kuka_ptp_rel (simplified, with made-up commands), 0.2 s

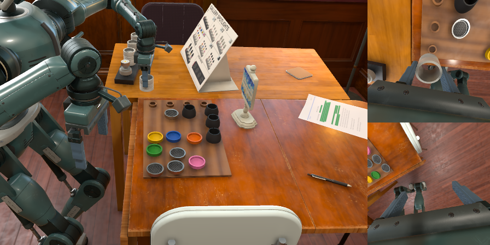R joints 109 67 -83 106 -75 111 -137, 400 -330 319, 1 0 -100, 0 -100 0, 110. L joints 91 82 -99 130 85 -83 56, 330 324 120, 1 -1 -100, 14 -99 1, 54. Torso joints 339. Base. Camera 693 -911 838, -13 80 -58, 98 20 5

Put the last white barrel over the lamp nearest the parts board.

L: PTP_REL {A1 -0.01, A2 9.52, A3 1.41, A4 1.28, A5 0.49, A6 -1.11, A7 -0.31}
L: GRIP(44.3)
